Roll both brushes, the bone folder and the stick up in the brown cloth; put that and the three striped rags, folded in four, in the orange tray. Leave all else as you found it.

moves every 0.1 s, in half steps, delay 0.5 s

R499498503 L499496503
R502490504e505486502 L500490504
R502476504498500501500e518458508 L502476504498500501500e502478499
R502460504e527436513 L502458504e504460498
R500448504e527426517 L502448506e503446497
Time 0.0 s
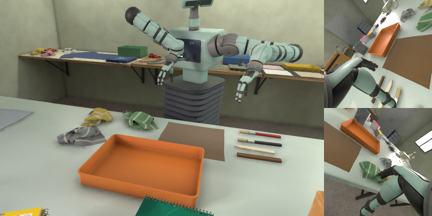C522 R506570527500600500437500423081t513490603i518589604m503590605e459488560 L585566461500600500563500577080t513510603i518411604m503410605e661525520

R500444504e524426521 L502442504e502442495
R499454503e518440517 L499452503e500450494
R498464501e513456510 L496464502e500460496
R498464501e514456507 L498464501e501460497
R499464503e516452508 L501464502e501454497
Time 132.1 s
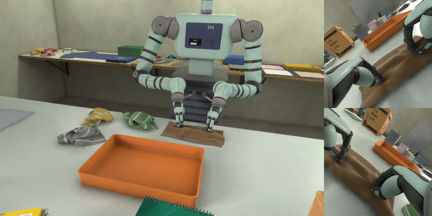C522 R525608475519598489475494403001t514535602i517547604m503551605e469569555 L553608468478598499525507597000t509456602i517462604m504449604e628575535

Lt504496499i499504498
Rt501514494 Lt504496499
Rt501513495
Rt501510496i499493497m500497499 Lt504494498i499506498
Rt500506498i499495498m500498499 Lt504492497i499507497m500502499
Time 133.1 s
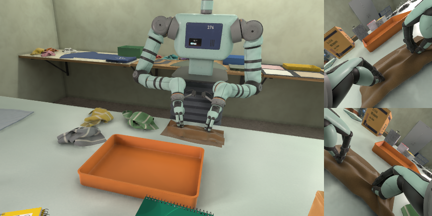C522 R524608475519598489475493403000t514536602i518546604m504547604e469569555 L553608468478598499525507597000t509456602i518461604m503449604e628575535

Rt501504498i500495498m500497499 Lt504500501i501503499m501501500
Rt501505498
Rt501506498i499495498 Li500503499
Rt500502499i499498499m500499500 Lt504497499i499504498m500503499
Li499505498
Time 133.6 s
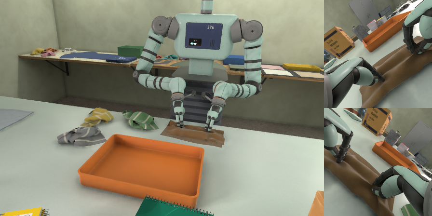C522 R524608475519598489475493403000t513535603i518547605m504548604e469569555 L553608468478598498525507597000t508455602i516462604m503449605e628575535

Lt504497499m500503499
hold
hold
hold
hold
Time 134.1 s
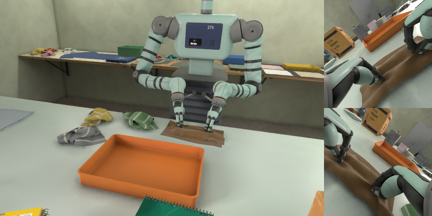C522 R524608475519598489475493403000t513534603i517546604m504547604e469569555 L553608468478598498525507597000t509456603i518462604m504449605e628575535

hold
hold
hold
hold
R500500500 L502498499t503500500i499501499m500500499
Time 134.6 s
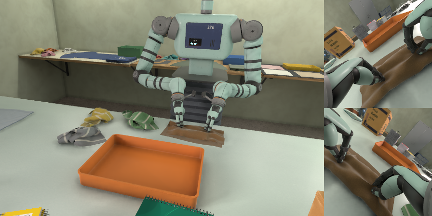C522 R524608475519598489475493403000t513534603i517546604m504547604e469569555 L553608468478598499525507597000t510456603i518462604m503449605e628575535

R500498500 L502494499t503514503i501489502m500492500
R501496502t501504499i500497499 L500490500500498500500t504525503i500474503m500486501
R502492504t501505499m500499500 L500488500t504533501i500470501m500482500
R500490504498500501500i500496499 L501486502i499476499m500487500
R500492506 L501486502
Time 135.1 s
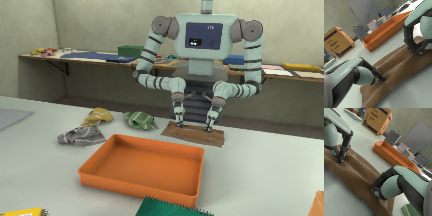C522 R524608475519598489475494403000t513534603i517546604m504547604e469569555 L553608468478598499525507597000t510457603i518462604m503449605e628575535

L501488502
R502496504 L500490500t500498499i500502499m500503500
R502496504 L500492500t500502500i500498499m500498500
R502496506 L500492500t500508500i500492500m500492500
R503496507 L499494498t500514500i500485500m500486500
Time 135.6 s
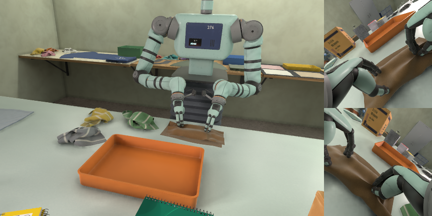C522 R524607476518598488475493403000t513535603i517546604m504546604e469569556 L553606468478598498524507597044t513489605i518432606m503431605e628575536

R501498508 L499494498t500517499i500487500m500483500
R501498508 L499494498t500513499i500490499m500487500
R501498508 L498494496i500493499
R503498507 L500494496502500499500
R503498507 L500494496
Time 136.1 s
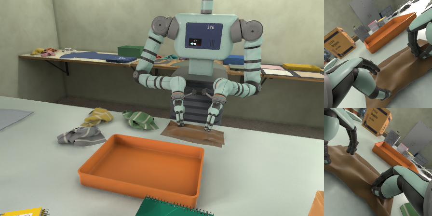C522 R525607477518598488475493403000t513535603i517546604m504546604e469569556 L553604467478598499524507597057t513495605i518425606m503426605e627575535

R501496508 L498496496
R501496508 L498496496
R503498507 L499494498
R503498507 L499496498
L499496498
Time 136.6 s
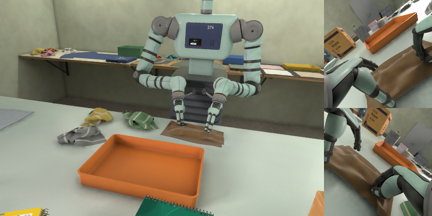C522 R525607478518598488475493403000t513535603i517546605m504546604e469570558 L553603466478598499524506597080t513510603i518411604m503410605e626575534

R500498504
Rm500499500 L500498500
hold
hold
Rt501505499
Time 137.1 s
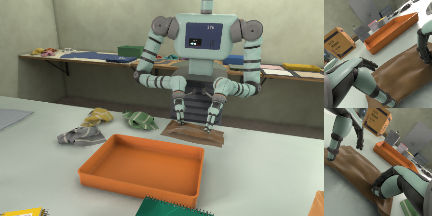C522 R526607480518598488475493403000t513535603i517546605m504546604e469570559 L552603465479598499524506597080t513510603i518411604m503410605e625575533

L501496502502500499500
hold
Rt500505498i500495498
Rm500499500
hold
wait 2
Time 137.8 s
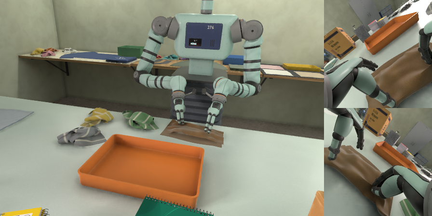C522 R526607480518598488475493403000t513535603i517546605m504545604e469570559 L553602464479598500524505597080t513510603i518411604m503410605e625575532

Rt501506498
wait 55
R502498504
R502498506
R502496506
R503496507
R504498509
R504498509
R504498509
R504498509
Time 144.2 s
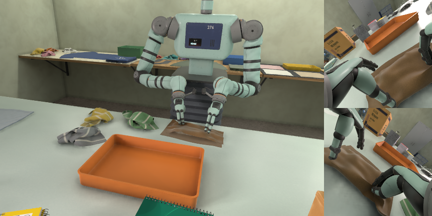C522 R526607481518598488475493403000t513535603i518546605m504544604e469570560 L552602464479598500524505597080t513510603i518411604m503410605e625575532

R504498509
R504498509
R504498509
R503496507
R500496506
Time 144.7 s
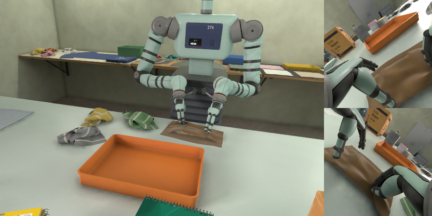C522 R527607482518598488475493403000t513535603i518546605m504544604e470571561 L552602464479598500524505597080t513510603i518411604m503410605e625575532

hold
hold
R501498502
hold
hold
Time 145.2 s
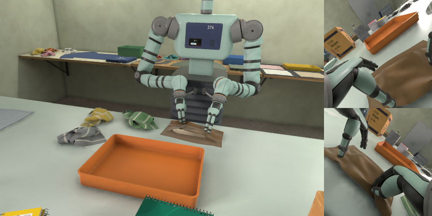C522 R527607484518598488475493403000t513535603i518546605m504544604e470571563 L552602464479598500524505597080t513510603i518411604m503410605e625575532

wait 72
R500494500
R499492498
R498492494e494496492
R497492493e494496490
R497494493499500498500e494498492
R497494493
R498494494
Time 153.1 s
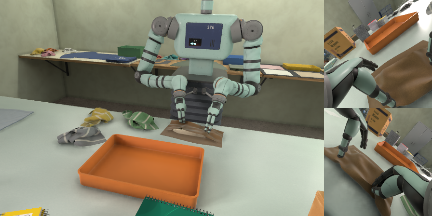C522 R527607485518598488475493403000t513535603i518546605m504544604e470571563 L552602464479598500524505597080t513510603i518411604m503410605e625575532

R498496494
R498498494
R499498492
R499498492
R498498494
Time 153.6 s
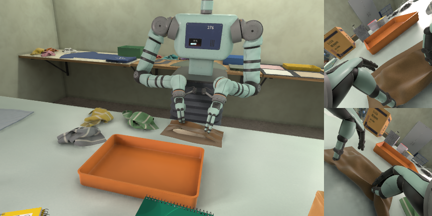C522 R526606482519597488475493403000t513535603i518546605m504544604e469570561 L552602464479598500524505597080t513510603i518411604m503410605e625575532

hold
R499496498
hold
hold
hold
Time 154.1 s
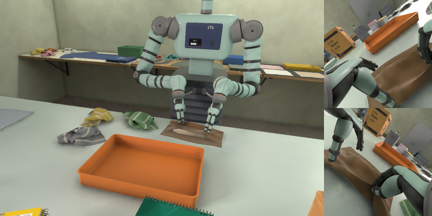C522 R526606480519597488475493403000t513535603i518546605m504544604e469570559 L552602464479598500524505597080t513510603i518411604m503410605e625575532

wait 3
Lt500498501i500503501m500503500
Rt501503499i500497499m499501500
Rt500496500i500503500m499506500
Rt500489501i500508501m500510501
R499498503499500503500t500488501i500509501m500510501 L501498502
R499496503
L500498500503502501500
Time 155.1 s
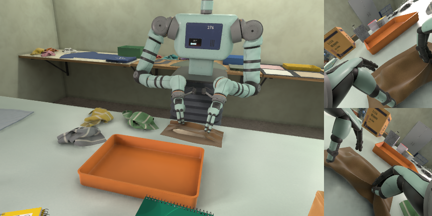C522 R526606479519597488475493403000t513535603i518546605m504544604e469570559 L552602464479598500524505597080t513510604i518412605m503412605e625575532

L500498500
R500496500
Rt500498500i500503500m500502500 L501498502t500498500i500503500m500503500
R500492500t500492500i500508500m500508500 Lt500497501i500502501m500501500
R500490500502500499500t500487500i500513500m500513500 L501498502502500499500t500490502i500506501m500503500
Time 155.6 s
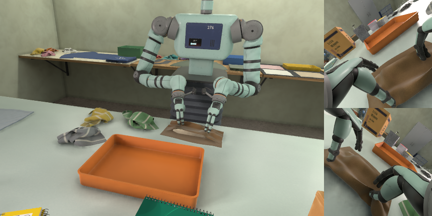C522 R525606479518598488475492403019t513524604i518555605m503555605e469570559 L552603464479598501525505597080t513508604i518413605m503413605e625575532

R500488500t500483500i500516500m500516500 L500498500t500498500i500501500m500501500
R499486498502500499500t500486500i500513500m500513500 Lt500495501i500506501m500504500
R499486498504500498500 Lt500504499i500498499m500501500
R499486498 L500498500502500499500
R499488498503500501500t500499500 Lm500499500
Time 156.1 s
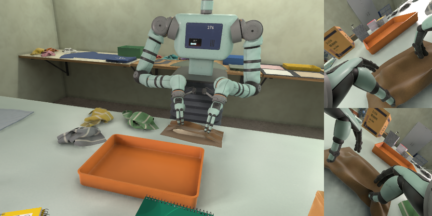C522 R525605479518598488475493403029t513519604i518560606m503561605e469570559 L553603464479598502525504597078t513506605i518416606m503415605e625575532

R498492496
R498494496 Li500499500
R498496496t500497500i500503500m500503500
R500498494502500499500t500492500i500508500m500508500
R499500492
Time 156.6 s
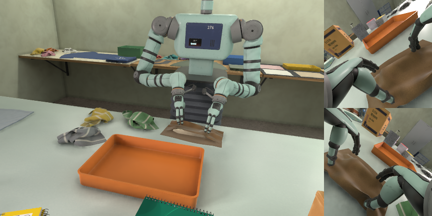C522 R525602478519598490475495403060t513503604i518575606m503576606e469570557 L552603464479598503525502597073t513504605i518418606m503417605e624575531

R497500493
R496500491e495494487
R498500490
R498500490
R499500492502500499500
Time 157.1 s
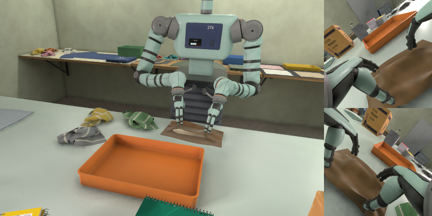C522 R524602477519598492475497403071t512498604i518581606m503581606e470570556 L552603464479598503525502597076t513505605i518416605m503417605e624575531

R498500494
R498500496
R498498496
hold
hold
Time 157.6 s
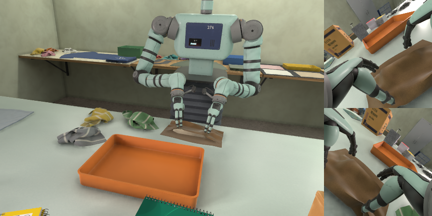C522 R524603474519598492475497403076t512495604i518583606m503584606e469569553 L552603464479598504525502597076t513505605i518416605m503417605e624575531

hold
R501500502 L501500502
R501504502 L501504502
R501508502 L501506502
R501510502 L501508502
R501510502 L501510502
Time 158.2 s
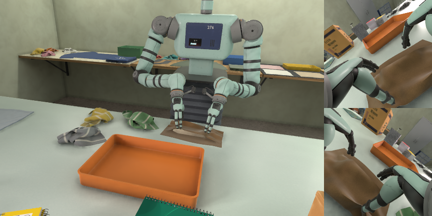C522 R523603472519598493475498403076t512495604i518583606m503584606e469569552 L552603464479598504525502597076t513505605i518416605m503417605e624575531

R503512501 L500512500
R503512501 L500512500
R501512502 L501512502
R500510500499500498500 L501510502
R500508500 L501510502
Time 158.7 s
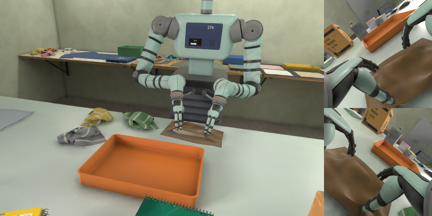C522 R523605472519598493475498403076t512495604i518583606m503584606e469569552 L552605464479598504525502597076t513505605i518416605m503417605e625575531

R501506502 L501508502500498500500
R501504502 L501504502
hold
hold
hold
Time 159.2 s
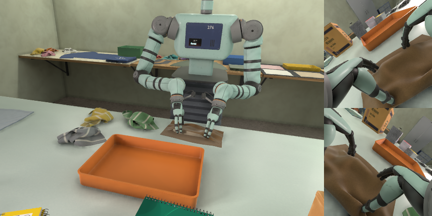C522 R524609472520598493475498403076t512495604i518583606m503584606e470569552 L552609464479598503525502597076t513505605i518416605m503417605e625575531

R501498502
Rt500507501i500495500m500495500 Lt500495500i500506500m500505500
Rt500512500i500490500m500489500 Lt500489500i500512500m500511500
R500498500t500512500i500490500m500489500 L500498500t500489500i500512500m500512500
Rt500510500i500490500m500488500 Lt500490500i500511500m500512500
Rt500501500i500501500m500499500 Lt500489500i500512500m500512500
Rt500507500i499498500m500498499 L500498500499502498500t499493500i500512500m500510500
Rt500512500i499495500m500497499 Lt500496500i500502500m500499500
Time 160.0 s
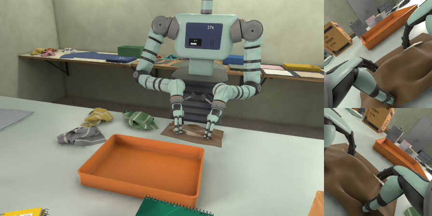C522 R524610472520598493475498403074t513496604i518582606m503583606e470569553 L552610464479598503524502597074t513504605i518418605m503418605e625575532

R500498500t500512500 Lt500490499i500505499m500500499
Lt500488499i500506499
Rt500512500 L498498501498500501500
R500498500498500501500 Lt500489500i499508500m500503500
hold
